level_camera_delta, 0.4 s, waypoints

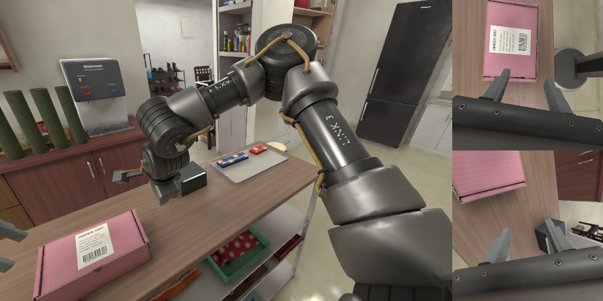R -192 364 443, -35 81 47, -48 -59 65, 60. L -413 349 252, 45 87 22, 45 0 -90, 60. Base. Head -38 28. Camera 1394, 0 47 88, 100 0 0

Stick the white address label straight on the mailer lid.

R500501500500500501500 L495496497500500499500 B500500500
